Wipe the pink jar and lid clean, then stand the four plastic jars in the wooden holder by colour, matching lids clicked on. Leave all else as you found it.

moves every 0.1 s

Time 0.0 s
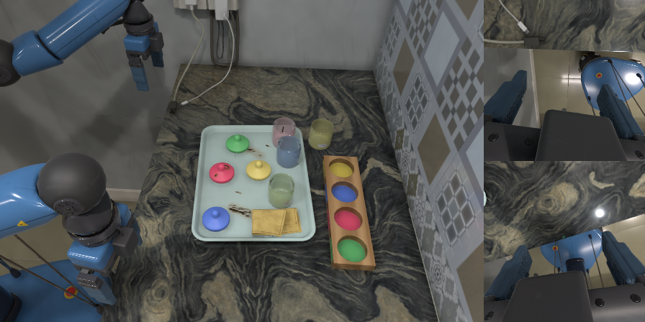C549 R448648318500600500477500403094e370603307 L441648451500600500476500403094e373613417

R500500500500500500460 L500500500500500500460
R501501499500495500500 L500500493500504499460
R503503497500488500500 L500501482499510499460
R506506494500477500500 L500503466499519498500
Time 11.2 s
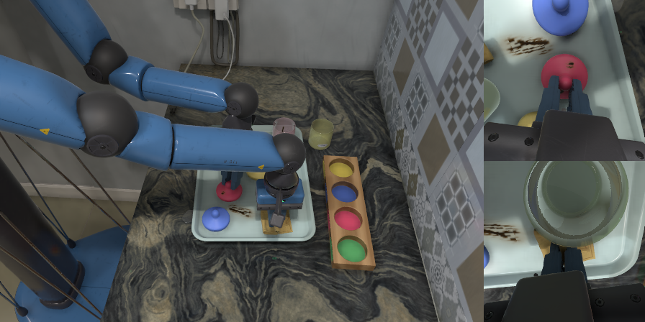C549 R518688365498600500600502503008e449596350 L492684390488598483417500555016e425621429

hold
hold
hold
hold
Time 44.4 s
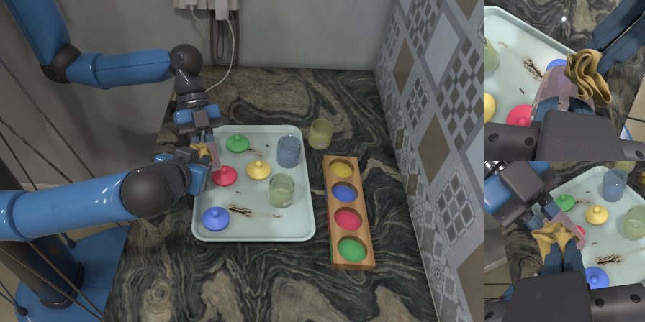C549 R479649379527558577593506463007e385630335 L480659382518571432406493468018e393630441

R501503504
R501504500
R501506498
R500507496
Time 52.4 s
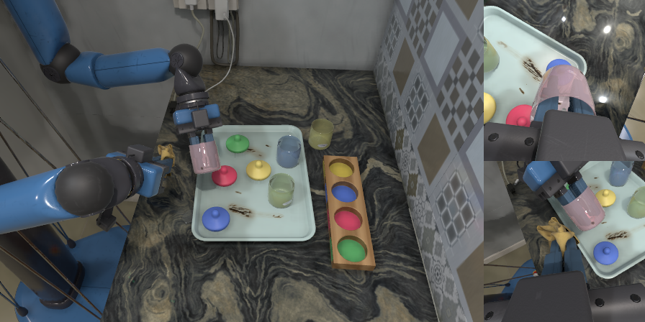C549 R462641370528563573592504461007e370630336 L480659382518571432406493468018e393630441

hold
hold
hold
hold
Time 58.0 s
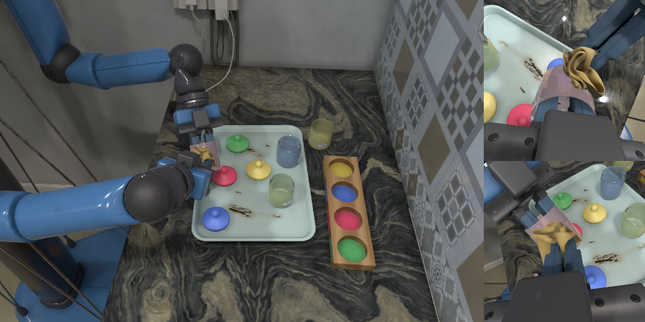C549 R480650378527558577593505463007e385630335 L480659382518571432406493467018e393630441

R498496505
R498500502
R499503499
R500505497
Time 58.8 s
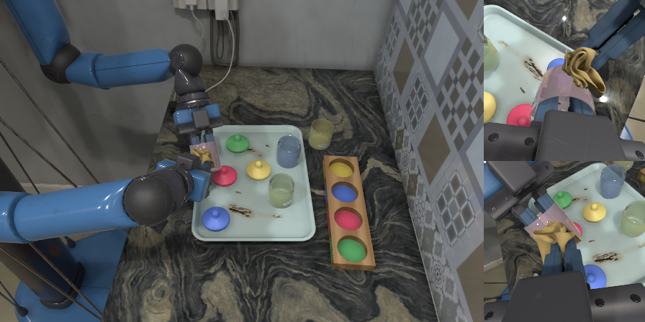C549 R480652377527558577593505464007e385630335 L480659382518571432406493467018e393630441

hold
hold
hold
hold
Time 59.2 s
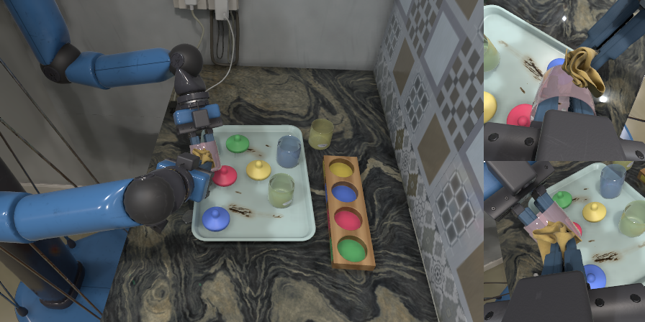C549 R480652377527558577593505464007e385630335 L480659382518571432406493467018e393630441

hold
hold
hold
hold
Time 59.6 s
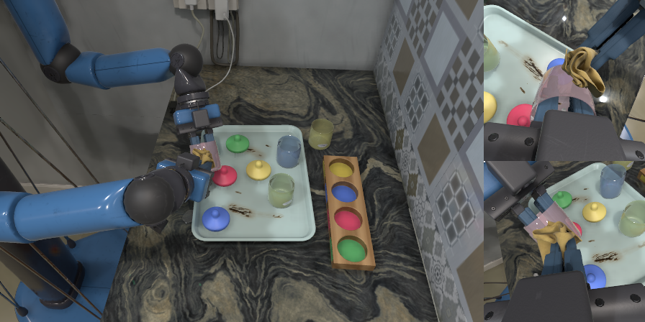C549 R480652377527558577593505464007e385630335 L480659382518571432406493467018e393630441

R498500502
R497499504
R497496506
R497494508
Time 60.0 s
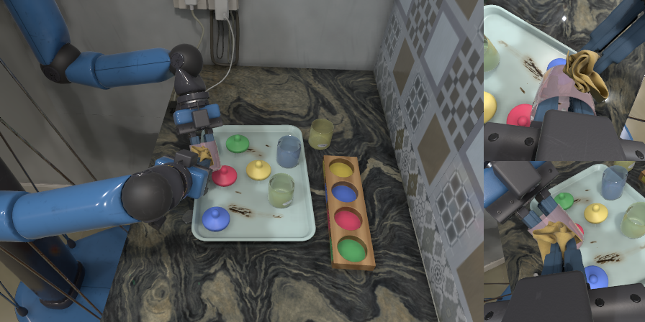C549 R479650378527558577593505463007e384630335 L480659382518571432406493467018e393630441

R498494508
R499496505
R500499502
R501503499
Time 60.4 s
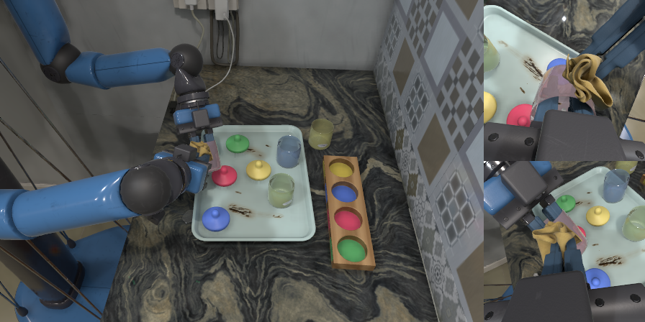C549 R479649380527558577593505463007e384630335 L480659382518571432406493467018e393630441

R503506496
R503507494
R503506495
R502505497
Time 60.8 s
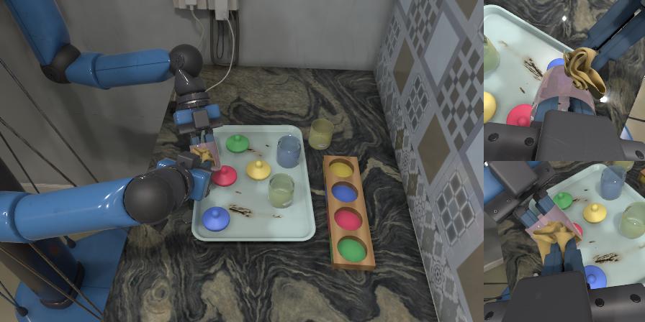C549 R480651377527558577593505464007e385630335 L480659382518571432406493467018e393630441

R500502500
R499498503
R499495506
R498494508
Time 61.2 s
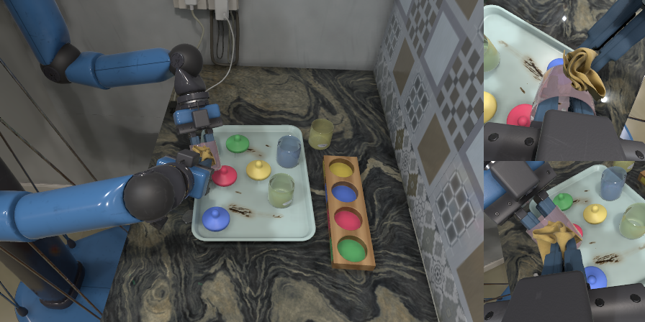C549 R480650378527558577593505463007e385630335 L480659382518571432406493467018e393630441

R498494508
R498496506
R499500502
R500504498
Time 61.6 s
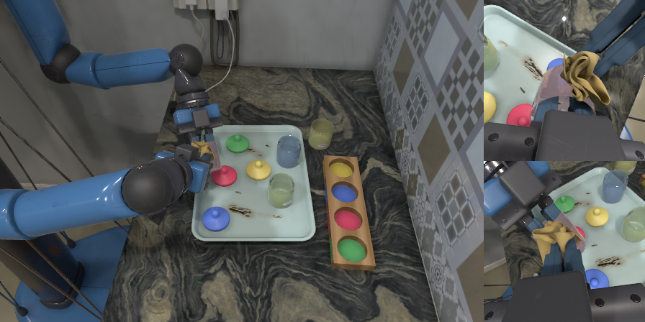C549 R479649380527558577593505464007e385630335 L480659382518571432406493467018e393630441

R500507496
R500508495
R500507495
R500506497
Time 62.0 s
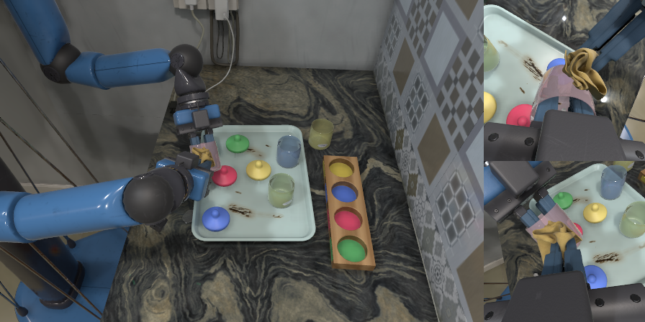C549 R479651377527558577593505464007e385630335 L480659382518571432406493467018e393630441

R499502500
R498498503
R498496507
R497494508
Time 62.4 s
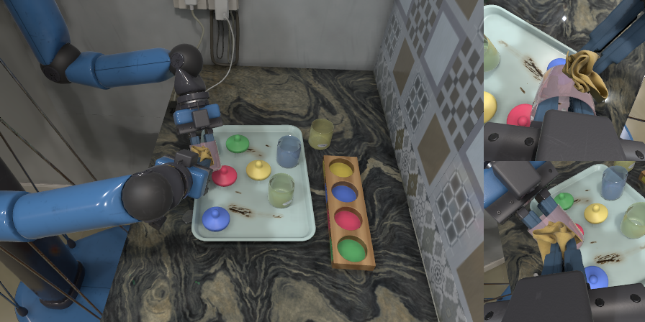C549 R479650379527558577593505463007e384630335 L480659382518571432406493467018e393630441

R497494507
R498497506
R500500502
R500502499
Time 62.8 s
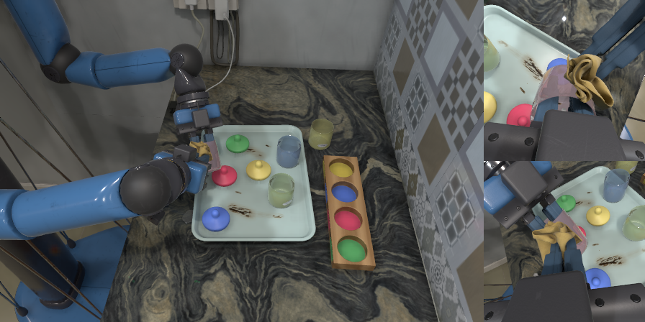C549 R478649380527558577593505463007e384630335 L480659382518571432406493467018e393630441

R500503499
R500502500
hold
hold
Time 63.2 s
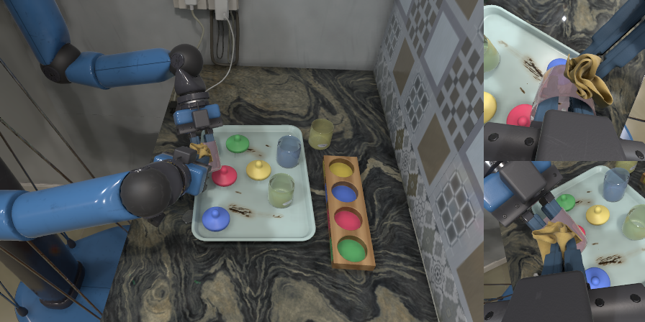C549 R478650379527558577593505464007e384630335 L480659382518571432406493467018e393630441

R501504498
R503506495
R503506495
R502505497
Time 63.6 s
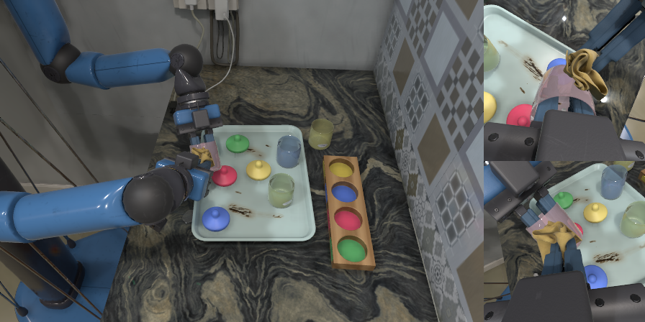C549 R479652377527558577593505464007e385630335 L480659382518571432406493467018e393630441

R500502500
R500498503
R499495507
R499493508
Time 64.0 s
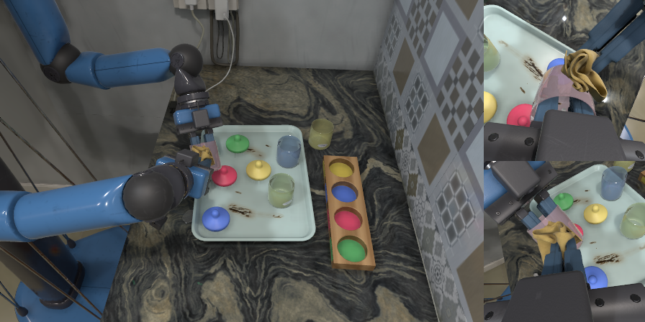C549 R479650379527558577593505463007e385630335 L480659382518571432406493467018e393630441

R499494507
R499496506
R500500502
R501503499
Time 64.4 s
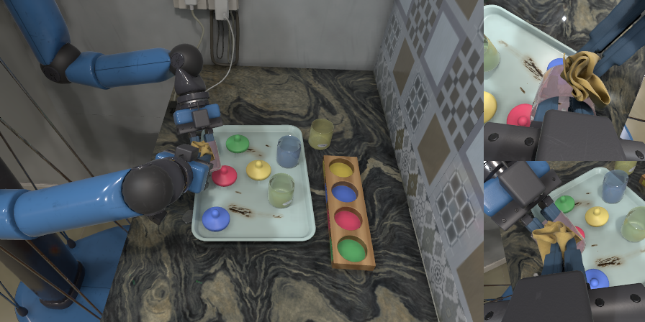C549 R479649380527558577593505464007e385630335 L480659382518571432406493467018e393630441

R501506496
R501508494
R501507495
R501505497
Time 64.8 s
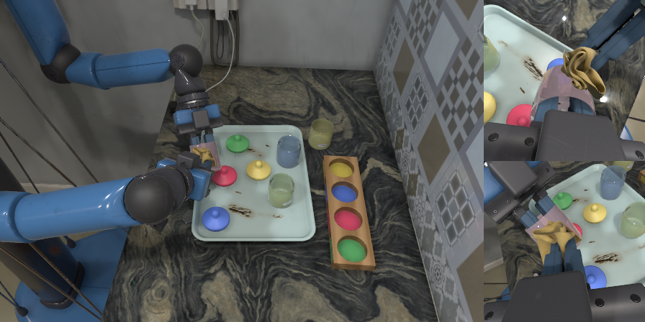C549 R480651377527558577593505464007e385630335 L480659382518571432406493467018e393630441

R500502500
R498499503
R497496507
R496494508
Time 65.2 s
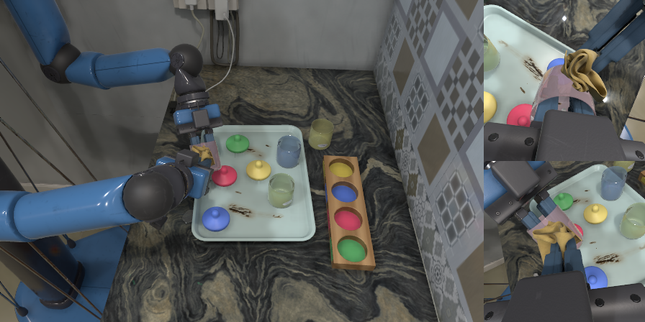C549 R479650379527558577593505463007e385630335 L480659382518571432406493467018e393630441

R497494507
R498496505
R498496501
R496495495
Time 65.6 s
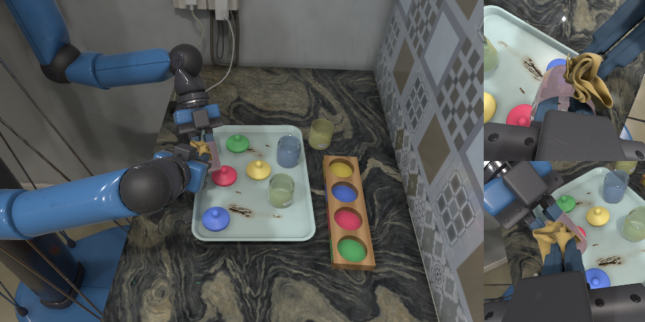C549 R478648379527558577593505464007e384630335 L480659382518571432406493468018e393630441

R491491488
R484488483499501500500
R473487483497501500500
R465488485496501501500
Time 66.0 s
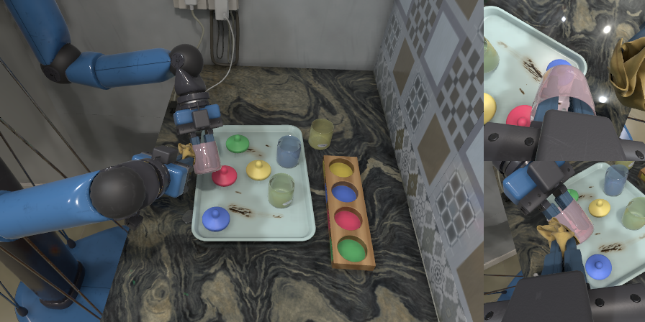C549 R469643372528560575592504462007e378630335 L480659382518571432406493468018e393630441

R470491489496501501500
R481494494
R492498497499500500500
R498500499
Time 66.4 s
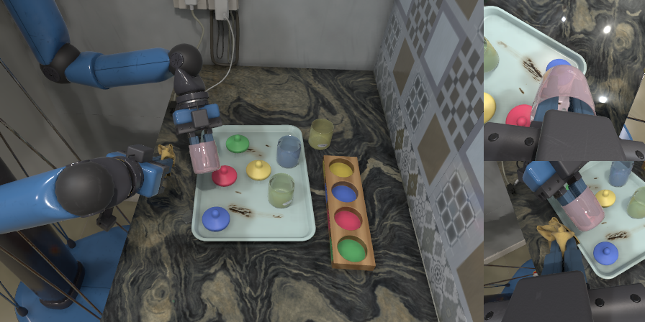C549 R462641370528563573592503461007e370630336 L480659382518571432406493468018e393630441

hold
hold
hold
hold
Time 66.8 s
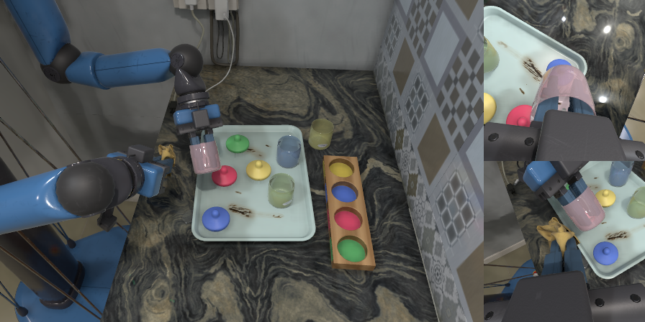C549 R462641370528563573592504461007e370630336 L480659382518571432406493468018e393630441

hold
hold
hold
hold
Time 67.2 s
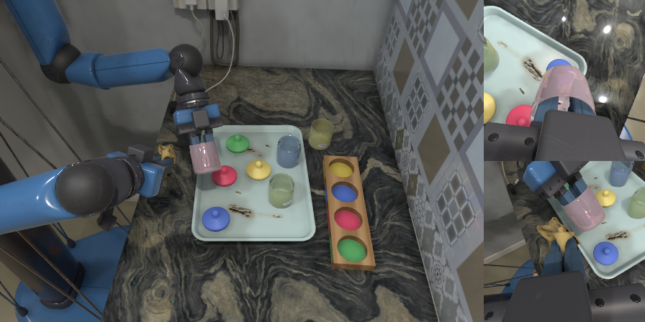C549 R462641370528563573592504461007e370630336 L480659382518571432406493468018e393630441

hold
hold
R497505498495497496500 L498502501500494506500
R495511496488494491500 L495505502501485514500
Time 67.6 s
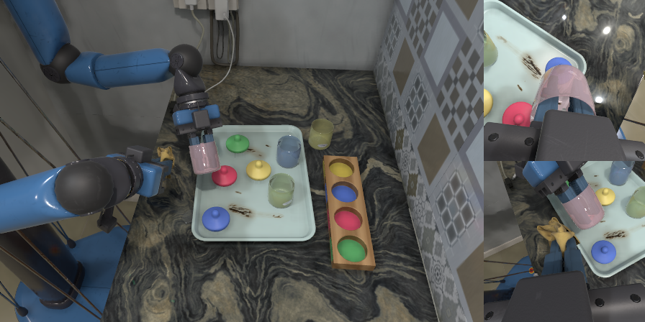C549 R461643369529566570593497464007e369630336 L480660382518572433409487461018e393630441

R492519493480489486500 L491508503502475523500
R488525489472484482500 L487510505503466529500
R486527488469480482500 L486511506503461531500
R487526488470480485500 L486512506504459531500
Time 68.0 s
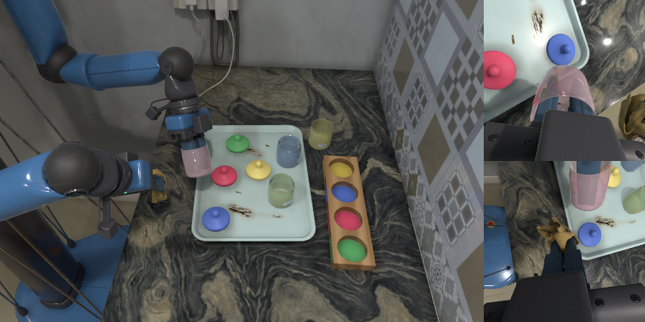C549 R456654365532583546594465498007e362629335 L474664384516583447454458422018e391630442

R491520490476484489500 L486512505504458529500
R494513494484489493500 L487512505505456527500
R497506497492495497500 L487512506505455525500
L486511506506454522500
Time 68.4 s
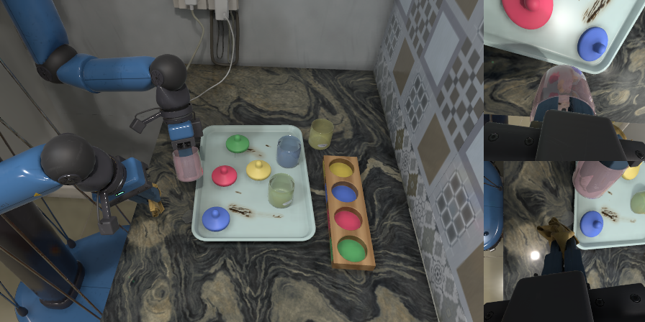C549 R454659363534588532589459518007e357628332 L468670387511593464530462413018e391630442

L485511506507452520500
L486511506507451518500
L486511506508451516500
L486511506509451514500
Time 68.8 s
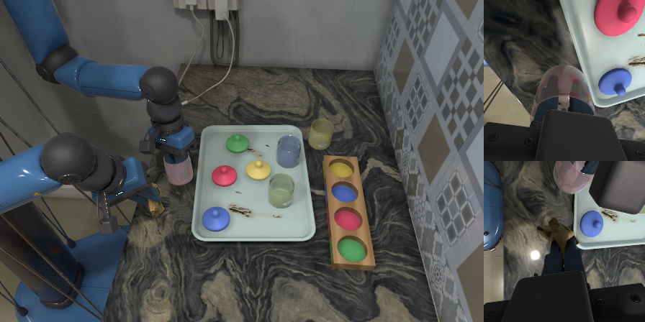C549 R454659363534588532589459518007e357628332 L462675390506598483589487457018e391630441

R500500500 L486510506509450511500
L487511506509452509500
L489513505508462506500
L492514503506474503500
